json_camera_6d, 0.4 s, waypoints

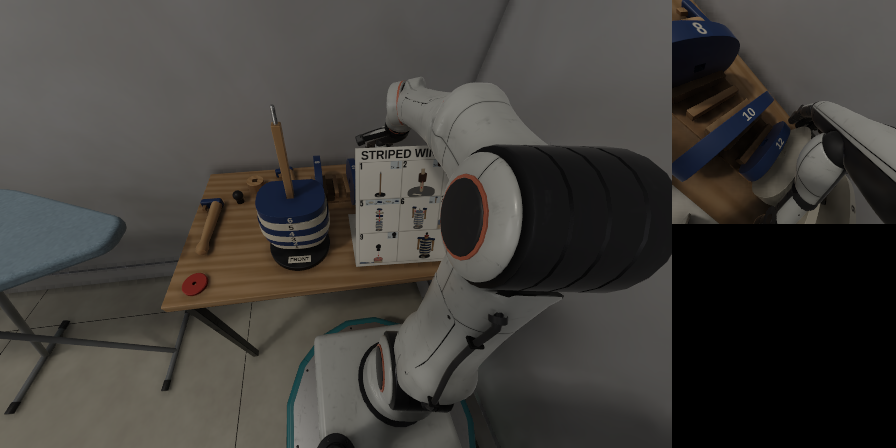R 160 -173 762, 22 67 71, -24 -67 70, 136, tips 21 -32 165, 30 166 166, 6 166 167, -18 167 162, -40 164 134. Base. Camera 538, 0 -64 -76
{"arm": {"position": [0.160, -0.173, 0.762], "rotation": [-0.945, 0.326, -0.010, -0.238, -0.670, 0.703], "gripper": 0.136, "thumb": [0.021, -0.032, 0.165], "index": [0.030, 0.166, 0.166], "middle": [0.006, 0.166, 0.167], "ring": [-0.018, 0.167, 0.162], "little": [-0.040, 0.164, 0.134]}, "base": [0.000, 0.000, 0.000]}

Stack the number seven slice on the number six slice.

{"arm": {"position": [0.160, -0.180, 0.767], "rotation": [-0.945, 0.326, -0.010, -0.239, -0.670, 0.703], "gripper": 0.136, "thumb": [0.021, -0.020, 0.173], "index": [0.030, 0.148, 0.177], "middle": [0.006, 0.149, 0.178], "ring": [-0.018, 0.149, 0.173], "little": [-0.040, 0.146, 0.146]}, "base": [0.000, 0.000, 0.000]}
